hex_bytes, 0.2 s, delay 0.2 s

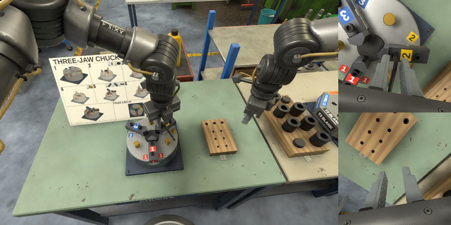R 278 477 355, 0 100 0, 50 0 87, 26. L -26 500 348, -3 100 5, 88 1 47, 18. Base. Camera 647, 0 78 62, 100 0 0

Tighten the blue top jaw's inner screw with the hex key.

800800800800800800C43800800800800800800FFF800800800
